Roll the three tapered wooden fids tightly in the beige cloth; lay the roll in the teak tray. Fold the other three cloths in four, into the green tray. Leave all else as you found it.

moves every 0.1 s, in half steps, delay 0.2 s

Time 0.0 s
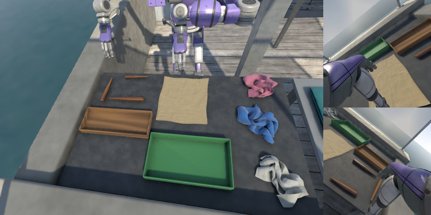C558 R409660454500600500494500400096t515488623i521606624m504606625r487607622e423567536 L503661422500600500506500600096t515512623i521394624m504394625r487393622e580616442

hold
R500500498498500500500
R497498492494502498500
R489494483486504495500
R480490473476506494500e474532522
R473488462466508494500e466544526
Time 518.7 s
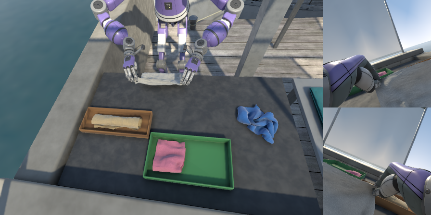C558 R442680410519576438489439422000t514542625i520551626m504549625r488547622e389633512 L508680401455573449511562578000t514454622i519446625m505445624r487450622e585643495

hold
R500498500
hold
hold
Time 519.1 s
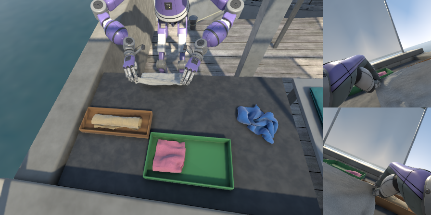C558 R442680410519576438489439422000t514542625i520551626m504549625r488547622e389633512 L508680401455573449511562578000t514454622i519446625m505445624r487450622e585643495

hold
hold
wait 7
R499502490498500500500 L501502490
R497504482 L499504482
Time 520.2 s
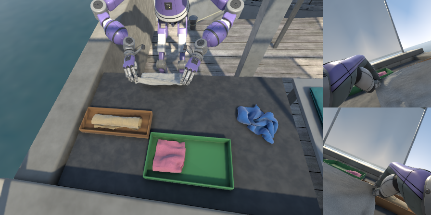C558 R442680410519576438489439422000t514542625i520551626m504549625r488547622e389633512 L508680401455573449511562578000t514454622i519446625m505445624r487450622e585643495

R498508478498500500500 L498506478498500502500
R497506480 L497506480
R499504488498500500500 L499504488498500500500
hold
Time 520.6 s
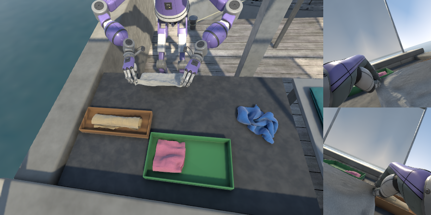C558 R442680407519575437489438422000t514542625i520551626m504549625r488547622e391634511 L507680398454572448511562577000t514454622i519446625m505445624r487450622e582644494

L500500500
L500500500
hold
hold
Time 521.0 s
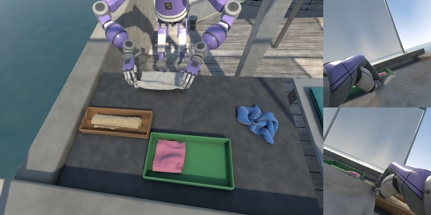C558 R442681405519575436489437423000t514542625i520551626m504549625r488547622e392635511 L507681396454572448511563577000t514454622i519446625m505445624r487450622e581645493

hold
R501498510502502500500e496486500 L501500510502498498500
R502500522506502500500 L502500522504496494500
R504500534510502503500 L504500534509494493500
R505504540512502503500 L503502542511494491500
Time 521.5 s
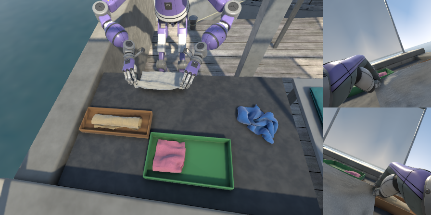C558 R442681406519575437489438423000t514542625i520551626m504549625r488547622e391634511 L507681397455573448511562577000t514454622i519446625m505446624r487450622e582645493

R507506543512502503500 L505506544511496491500e520466505
R507508543512502503500 L507508543511498493500
R507510543510504503500 L507510543508498495500
R505514542510504503500e491488507 L505514542508496495500
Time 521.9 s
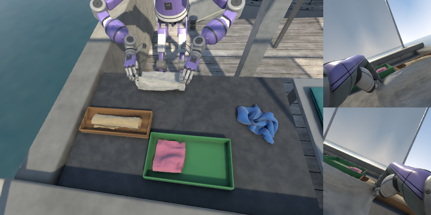C558 R443682414517580442488443418000t514542625i520551626m504549625r488547622e389631513 L508682405462578451512557582000t514454622i519446625m505446624r487450622e586639494

R505518542510502505500 L503518542509496493500
R505518538510502505500 L503516538508498495500
R505522538510502505500 L505522538508498495500
R505524536508504505500 L505524538507498492500
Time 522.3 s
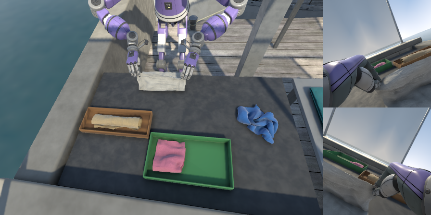C558 R444684424513584448488449415000t514542625i520551626m504549625r488547622e387629514 L509685415466583455512551585000t514454622i519446625m505446624r487450622e589637497

R506528534508504505500 L504528534507496492500
R506530532508502505500e504504496 L502530530505496492500
R506534528508502507500 L502534528505496490500
R504534524506504506500 L502534526505496490500e496506498
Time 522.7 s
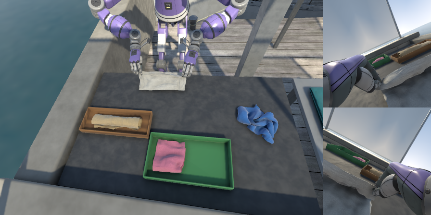C558 R446690432509588453487454412000t514542625i520551626m504549625r488547622e386630515 L511690423471587459512546588000t514454622i519446625m505446624r487450622e591637499

R503528520504502504500 L501528520e496504498
R501518510502502502500 L501518512500500496500
R502510506 L502510506
hold
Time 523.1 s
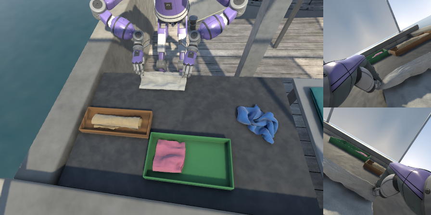C558 R447696437505590456487457411000t514542625i520552626m504549625r488547622e387632514 L511696428477589461513543590000t514454622i519446625m505446624r487450622e590639499

hold
hold
R496506502502500502500 L496506504502498498500
R496512506504500502500 L493512508502498496500
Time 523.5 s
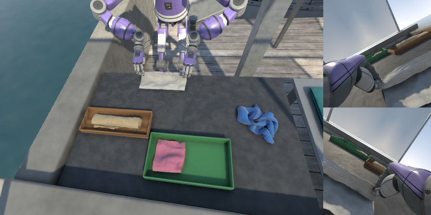C558 R447698438504590457487458410000t514542625i520552626m504549625r488547622e388633514 L512698429478589461513543589000t514454622i519446625m505446624r487450622e590640499

R495518510504500502500 L493518512504498494500
R495522514506502502500 L493522512504496494500
R497526514506504504500 L493526512503496492500
R499528510506502506500 L495526510503498492500
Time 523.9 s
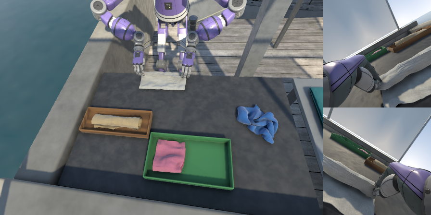C558 R446701440503591459487459409000t514542625i520552626m504549625r488547622e387634514 L510701431482591462513540591000t514454622i519446625m505446624r487450622e589641498

R500522506504502506500 L497520508503498492500
R500514504504502504500e509500491 L500514504
R500508502 L500508502
hold
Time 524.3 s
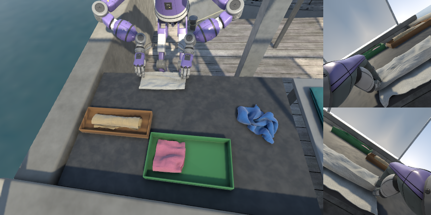C558 R445705442499592462487462408000t514542625i520552626m504549625r488547622e389636514 L510706433487592464513538592000t514454622i519446625m505446624r487450622e586643496

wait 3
R500502500 L500502500
hold
R500504498 L498504498
hold
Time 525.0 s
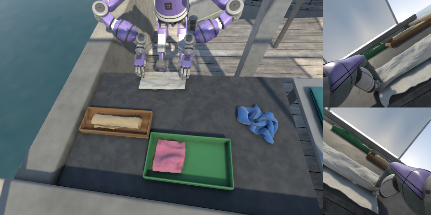C558 R445706442498593463487463408000t514542625i520552626m504549625r488547622e389636513 L510707433487592464513538592000t514454622i519446625m505446624r487450622e586644496

R500504498 L500504498
R500504500
R500504504 L500504504
R501502508 L501504508
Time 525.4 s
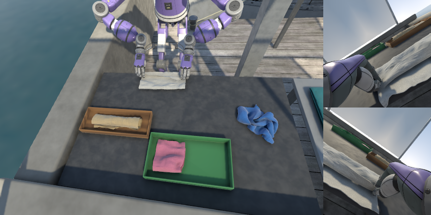C558 R445707442498593463487463408000t514542625i520552626m504549625r488547622e390636513 L510707433487592464513538592000t514454622i519446625m505446624r487450622e586644496

R501504510 L501504510
R501506512 L501504510
R501506512 L501504510
R501506512 L501504510
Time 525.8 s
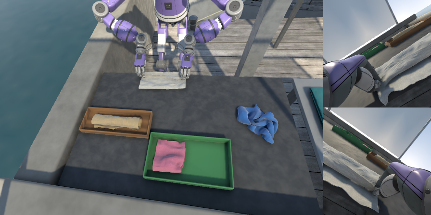C558 R446707443498593462487463408000t514542625i520552626m504550625r488547622e389636513 L510708434487592464513538592000t514454622i519446625m505446624r487450622e586645497

R501506512 L501506510
R501508512 L501506512
R501508512 L501506512
R499508512 L501508510
